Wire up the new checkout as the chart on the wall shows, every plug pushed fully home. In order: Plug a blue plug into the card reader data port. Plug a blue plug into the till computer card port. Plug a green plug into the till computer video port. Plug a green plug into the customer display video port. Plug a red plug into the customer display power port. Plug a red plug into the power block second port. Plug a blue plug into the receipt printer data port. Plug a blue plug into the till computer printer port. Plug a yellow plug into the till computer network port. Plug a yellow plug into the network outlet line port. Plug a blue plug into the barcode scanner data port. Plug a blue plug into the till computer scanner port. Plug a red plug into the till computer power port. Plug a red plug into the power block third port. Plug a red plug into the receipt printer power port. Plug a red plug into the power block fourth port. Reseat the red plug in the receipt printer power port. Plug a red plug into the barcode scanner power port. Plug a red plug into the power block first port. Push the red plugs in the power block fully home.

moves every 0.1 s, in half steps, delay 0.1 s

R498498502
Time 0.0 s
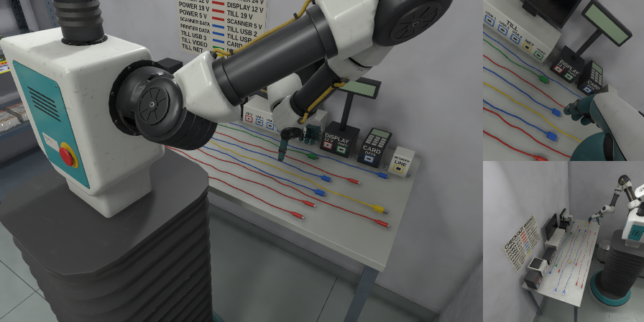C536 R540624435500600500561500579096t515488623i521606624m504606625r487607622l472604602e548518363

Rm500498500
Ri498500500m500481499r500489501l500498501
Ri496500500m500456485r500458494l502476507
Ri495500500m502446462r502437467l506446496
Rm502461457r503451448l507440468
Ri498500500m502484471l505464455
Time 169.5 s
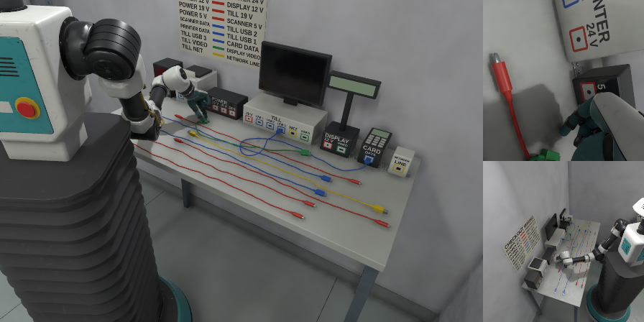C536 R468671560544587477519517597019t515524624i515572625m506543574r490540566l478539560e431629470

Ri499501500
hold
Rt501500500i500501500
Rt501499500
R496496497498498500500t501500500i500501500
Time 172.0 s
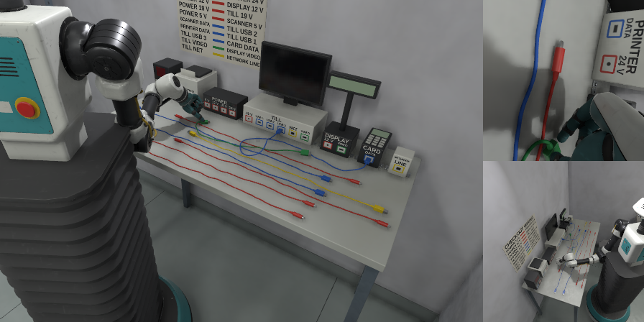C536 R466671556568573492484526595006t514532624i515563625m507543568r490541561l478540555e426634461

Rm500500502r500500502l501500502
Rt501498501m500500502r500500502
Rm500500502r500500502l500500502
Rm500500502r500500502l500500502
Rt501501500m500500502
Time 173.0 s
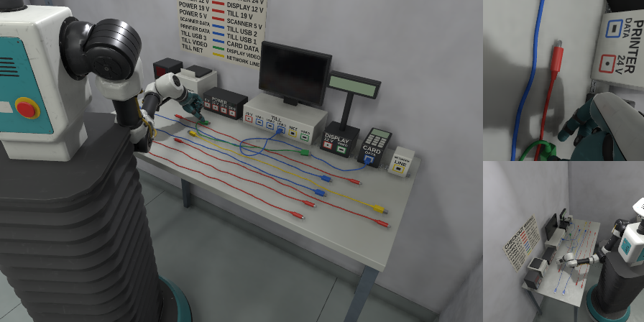C536 R466670556568573492484526595010t516529625i515564626m506544574r490540566l478540559e426634461

hold
hold
hold
hold
R498496498502502500500
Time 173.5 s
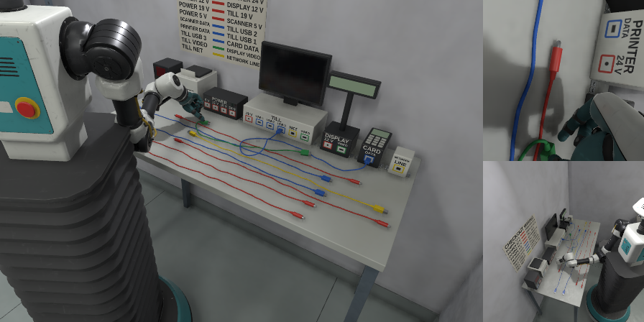C536 R466670556568573492484526595009t516530624i515564626m506544574r490540566l478540559e426634461

R500498498508512501500
R502500498514524500500t499500500
R502500498518530501500
R502500498520532500500
R503498496521534498500t500499501
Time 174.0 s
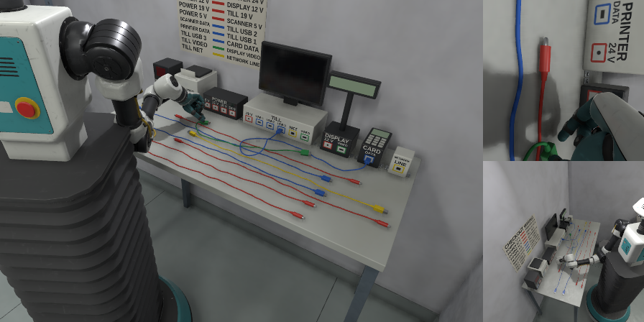C536 R467670556566574488500516599009t515530624i515564626m506544574r490540566l478540559e426634461

R503498496519532497500
R502496498513520498500
hold
Rt501500500
Rt501507500i501494500
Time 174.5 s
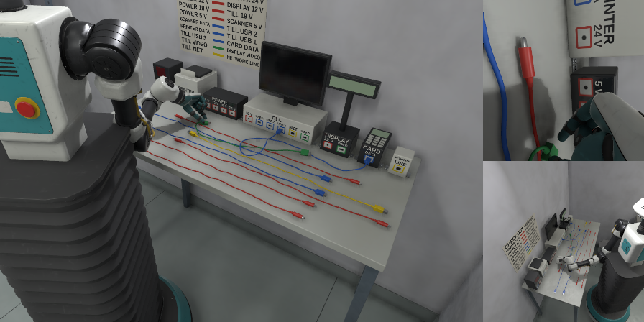C536 R467671556564575484518505598009t514529625i515564626m506544574r490540566l478540559e425633461

hold
Rt501507500i501493500
Rt501507500i501494500
Rt501507500i501494500
Rt501504498i500496498
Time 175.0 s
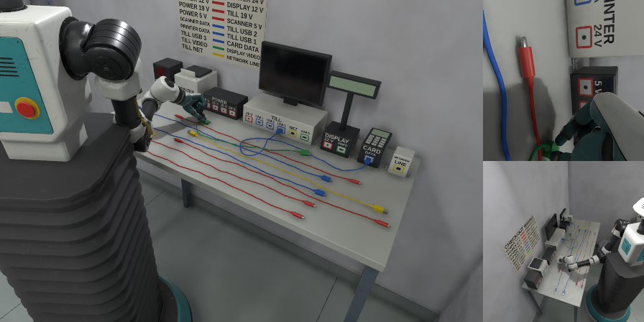C536 R468670556564575485518505598000t514536626i516557627m506544574r490540566l478540560e425633461

Rt502506497i501494497m500500498r500500498l501500498
Rm500500497r500500497
Rm500500497l500500497
Rm501500497r500501498
hold
Rm500500497r500501498l500500499
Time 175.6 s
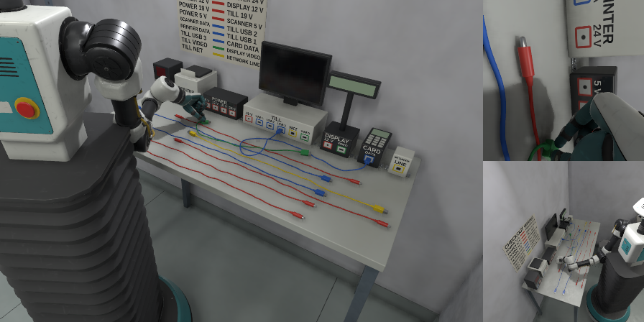C536 R468670556564575485518505598000t514537624i517554625m506544570r490541562l479540556e425633461

hold
hold
R501500496491498503500
R503500494483494503500
R508498487486492501500t501503499i500499500m500500501r500500501
R514498480492492501500t501498500i499504500m500499503r500499503l500500502
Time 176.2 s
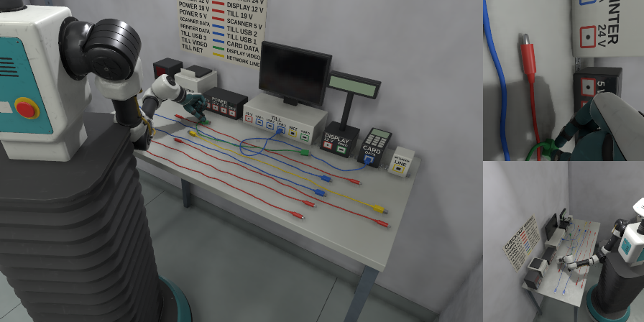C536 R468670555564575481515512598000t514537624i517554625m506544568r490541561l478540556e426633463

R516498478498492500500t501493500i499508500m500500505r500498504l500500503
R515498482500490498500m500500505
R517498485503490496500t500490500i499511500m500500502r500500502l500500502
R516498489505492497500t500494500i499510500m500500501
R516498491507492497500t500497500i499504500l501499501
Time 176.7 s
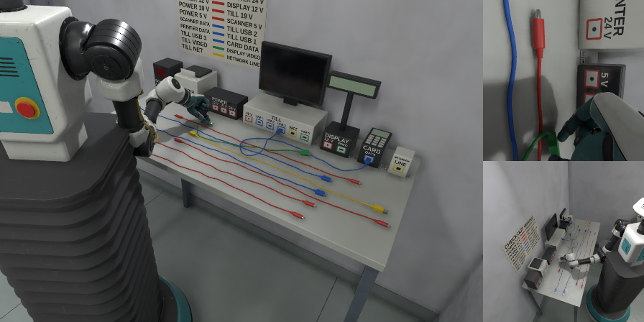C536 R473670551566574486508512599011t515528624i516565625m506544574r491540565l478540559e428635458

R513498494507492497500
R507498495505494497500t500501500i500498500
hold
hold
hold
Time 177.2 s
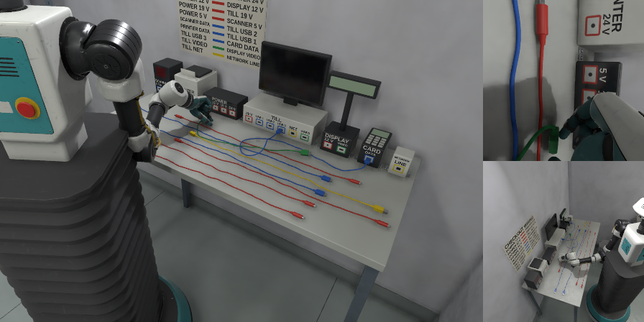C536 R475671551568573492503508600013t515528624i515567625m506544574r491540566l479539560e430637454

R495496503492504509500t500497500i500502500
R491494505483506515500
R491494506480506519500
R489496504478506520500
R489496504480506521500
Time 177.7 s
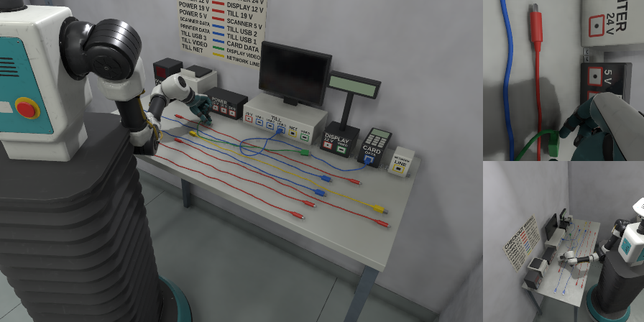C536 R474671551560578481505519598016t515525624i515569625m506544574r491540566l479539560e431635459

R489496502481506517500
R492498501485506514500
R494496501488504512500
hold
R496498497
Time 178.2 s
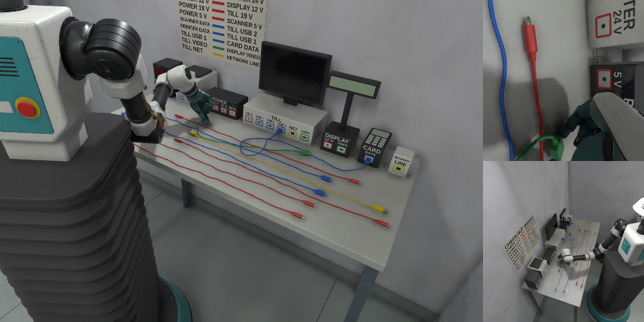C536 R471671552548582468506534594016t515525624i515568625m506544574r491540566l479539560e434631468

Ri500501501
Rt500505500i500497500
Ri500497500
Ri500495500
Rt500504500
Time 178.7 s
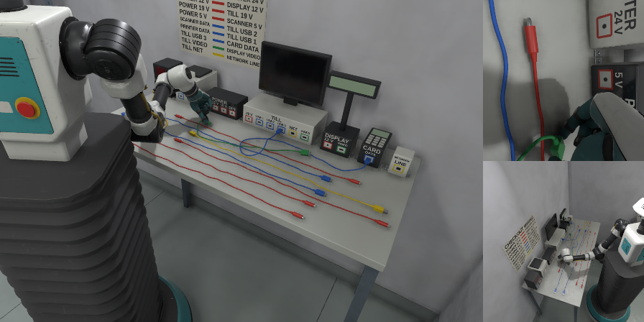C536 R471671552548582468506534594011t515529624i515566625m506544574r491540566l479539560e434630468

Ri500496500
Rt500499500i500499500
Rt500505498i501494498m500500499l500500499
Rt501512496i502488496m500500497r500500497l500500498
Rt501514496i502487496l501500497
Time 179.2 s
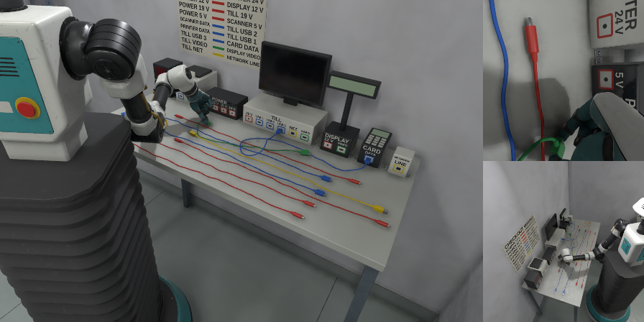C536 R471671552547582468506534594007t515531624i516562625m506544573r491540565l479539559e434630468

Rt501508498i501493498m500500497r500500497
Rt501505499i501495499m500500497r499500497l501500497
Rm500500497
Rm500500497r500500497l500500498
Rt500507498i500493498m500500497r500501497l500501498
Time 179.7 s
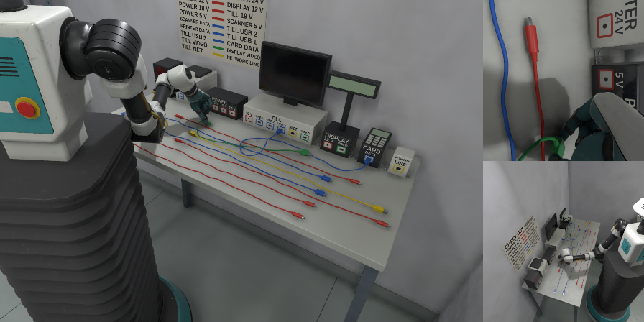C536 R471671552548582468506534594008t515531624i516563625m506544568r490540560l479539555e434630468

hold
Rm500500497l500501499
hold
Rt501506499m500501498r500501499l500501499
hold
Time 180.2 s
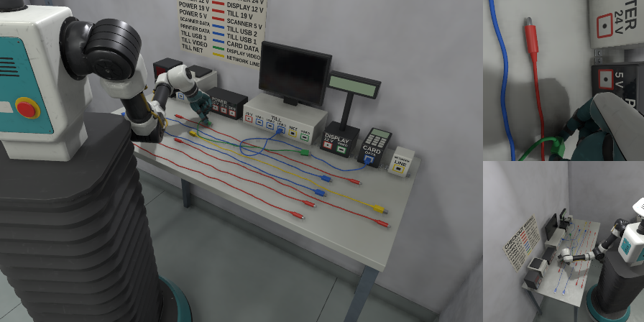C536 R471671552548582468506534594008t515531624i515563625m507544564r490541558l479540553e434630468

hold
R498474498r499501499l500501499
R503454496500498500500
R511450494506486499500
R523464486510474500500
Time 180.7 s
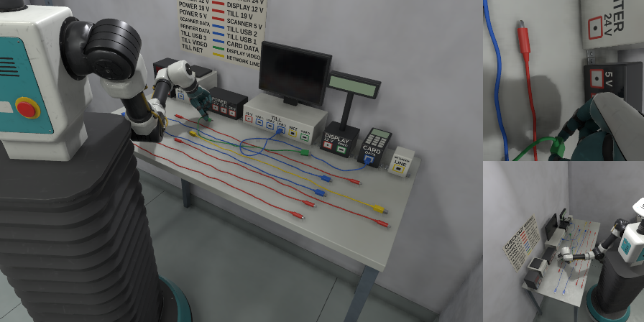C536 R472666552548582469504533594008t515531624i515562625m507545564r490542557l478542551e434630469

R530476479513468498500
R534482480513466498500
R534486482513464498500
R534486482514464499500t500508498i501493498r500501500
R534486482514464499500t500507498
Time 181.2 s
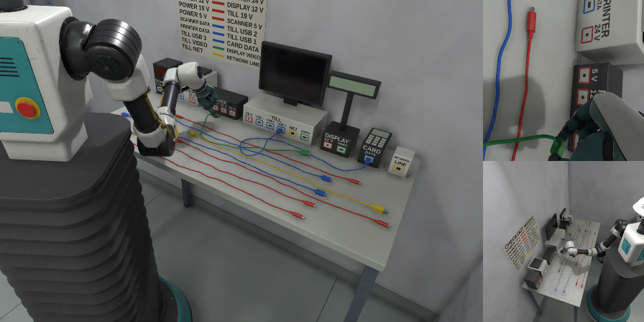C536 R480661548555583493477523594008t516531624i515563625m507545564r490542557l478542551e443636458

R534488480514464499500
R536488480514464499500t500507498
R534490482514464500500t500509498i501491498r500500499
R536490482514464500500t501511497i502489497m500500499
R536492482514464499500t500509498i501491498
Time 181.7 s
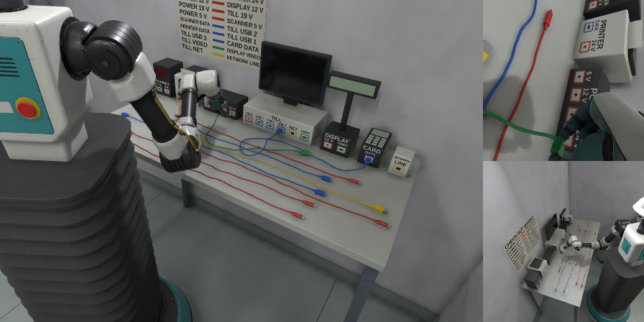C536 R489659545553582522448512584007t515531624i515563625m507545564r490543556l478542551e462636442

R536492482514464499500t501510497i502489496
R538492480514464499500t500508498i501490497
R538494480513464498500t501510497i502489496
R538496482512464500500t501512496i502488496
R537496484514464500500t501514496i503486496
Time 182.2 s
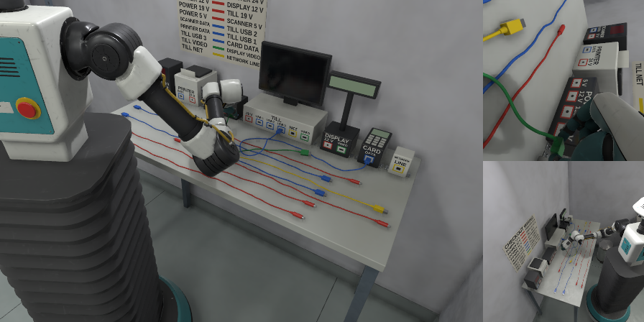C536 R500657541542576549422503562007t516531624i515562625m507545563r490543556l478542551e493620425

R539496485514464500500t501516495i503485495
R535496484513466498500
R533496486513470498500
R524494490508478499500t501512496i501487495
R511494496504488501500t501514496i501485495
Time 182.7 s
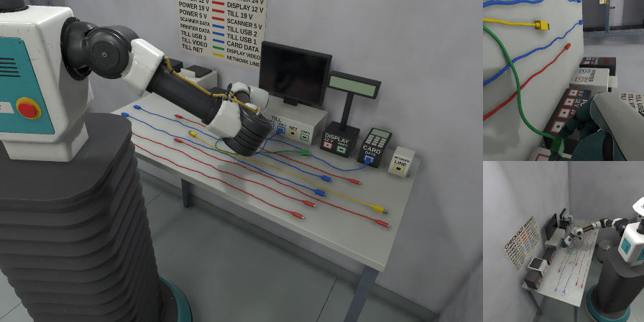C536 R508657537527569567408499539007t516532624i516562625m507545563r490543556l478542551e508600421

Rt501513496i501487496
Rt500508498i501492498r500501499
Rt500506498i501494498r500501500
hold
Ri501493498m500500501
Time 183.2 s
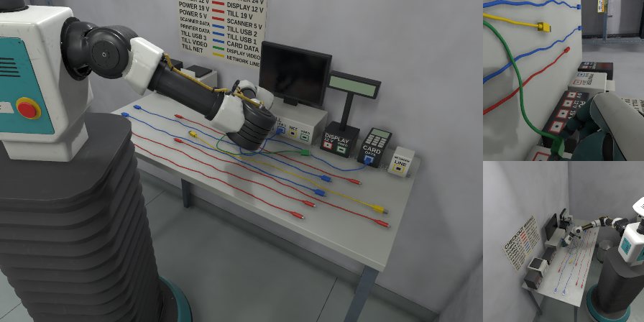C536 R509656538526569567407498537008t516531624i515563625m507545563r490543556l478542551e509599422

Rt500506499
hold
hold
B499498498
B497493493
R498498500 B494485486
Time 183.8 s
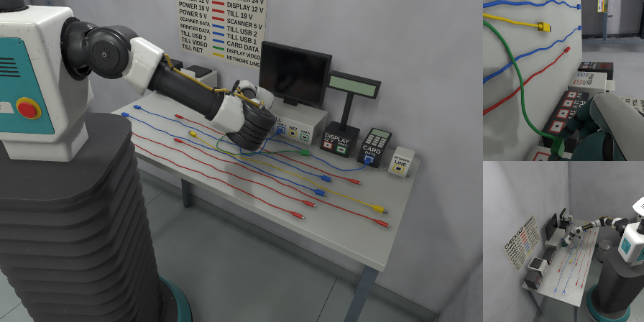C536 R509656537526569567407498538008t515531624i515563625m507545563r490543556l478542551e509600421

B490478479
B487472473
B486469470
B485467468
B485467468
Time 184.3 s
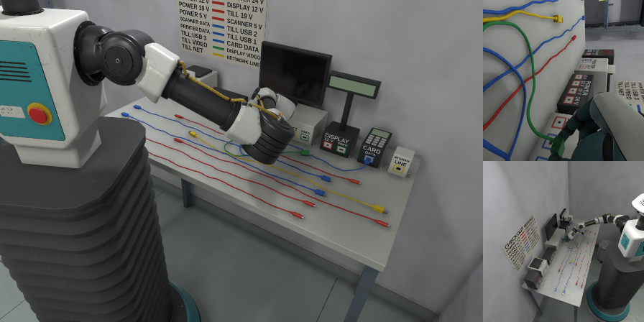C536 R530657521531569565411498545008t515531624i515563625m507545563r490543556l478542551e520600406

B487471471
B489476476
B492482482
B495488489
hold
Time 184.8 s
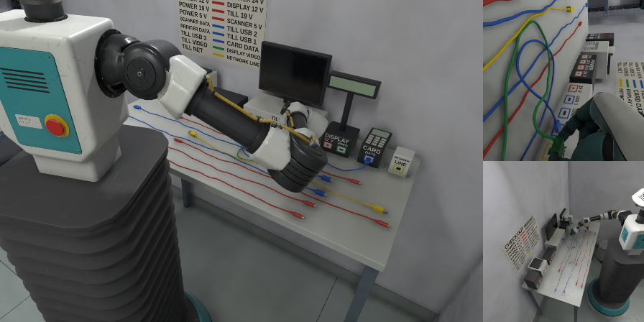C536 R552656500537569562415498553008t515531624i515563625m507545563r490543556l478542551e531600386

hold
hold
hold
hold
hold
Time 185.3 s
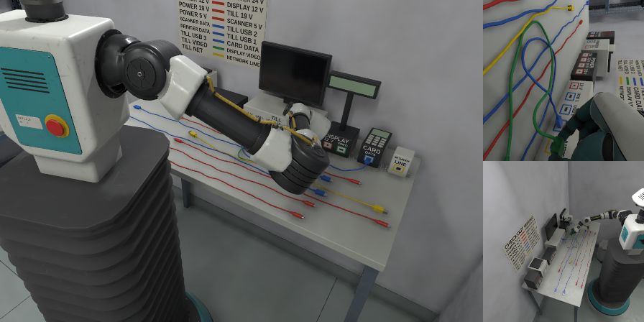C536 R553656499538569561416498554008t515531624i515563625m507545563r490543556l478542551e532600385

hold
hold
hold
R507496517
R516496533
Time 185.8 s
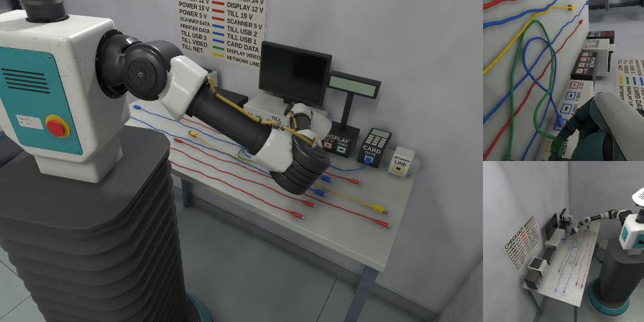C536 R554656499538569561416498554008t515531624i515563625m507545563r490543556l478542551e532600385

R513496529
R504498513
hold
hold
hold
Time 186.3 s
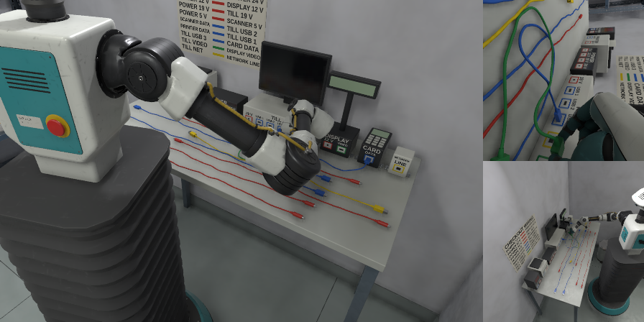C536 R556657503538569561416498554008t515531624i515563625m507545563r490543556l478542551e529606390

hold
R509518516501500496500
R519540530504500491500
R520548538504500491500
R518536534501500492500t500509498i501492498
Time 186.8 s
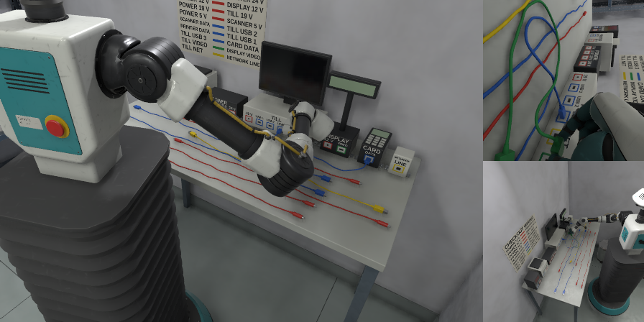C536 R559662507540567562416500554008t515531624i515563625m507545563r490543556l478542551e524614398

R514522527t500510497i502490497
R511512520500500498500t500508498i502491498m500500499
Rt500506498i501493498
hold
Rm500500501
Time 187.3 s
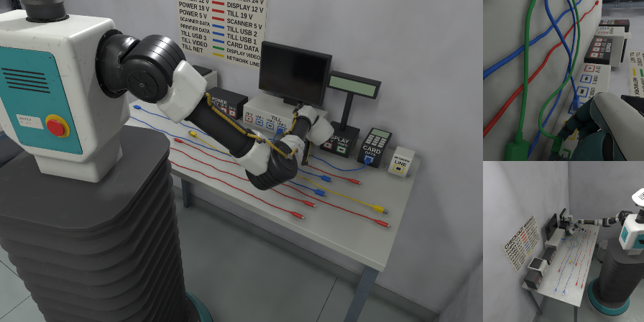C536 R562667512542566563416502554008t515531624i516563625m507545563r490543556l478542551e521617405

R498496500
hold
hold
R502494502502498502500
R504494503503498505500
R505494505
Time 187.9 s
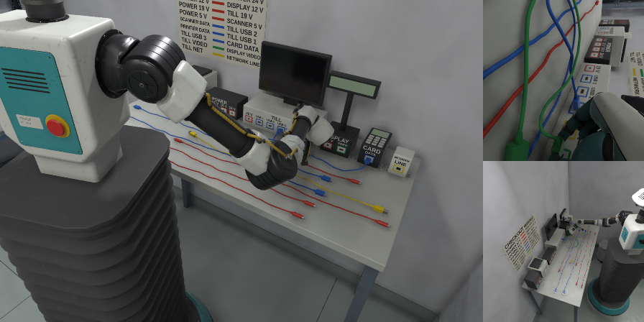C536 R563667513541566564415501553008t515531624i515563625m507545563r490543556l478542551e522616406

R501496504
R499496506
R501496506
Rt500508498i501493498
Rt499509498i501491498
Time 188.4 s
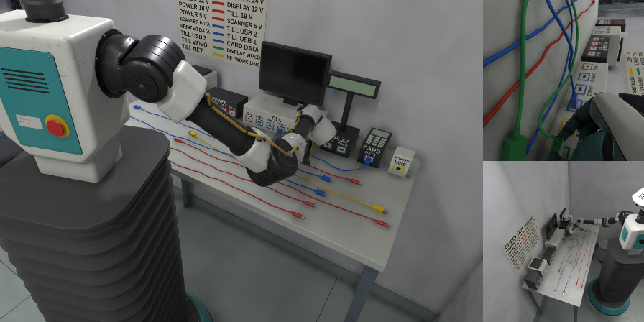C536 R564667514540566564415500553007t516531624i515563625m507545563r490543556l478542551e521616408

Rt500511497i502489497
Rt500512496i502487496m500500499
Rt500514496i502486496
Rt500515495i502484495
R498496500
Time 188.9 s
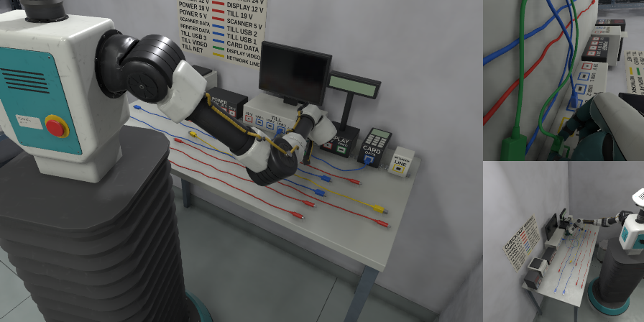C536 R564667514540566564415500553007t516532624i516562625m507545563r490543556l478542551e521616408

R496496497
R496498497
R495498495t500510498i502489497r500500499
R493496493t499505499i501493498
R493496493
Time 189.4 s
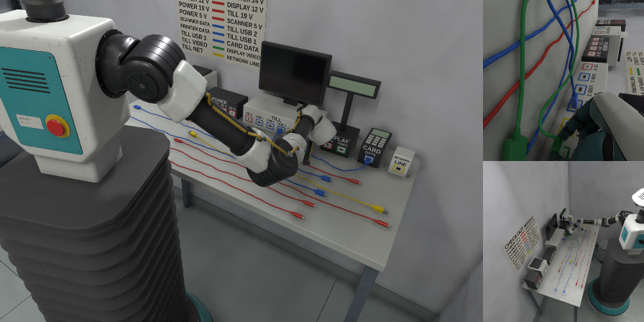C536 R563667513540566564415500553007t515531624i515562625m507545562r490543556l478542551e522616406

R493496495t500507498m500500501r500500501
Ri501494498
hold
hold
R500488500
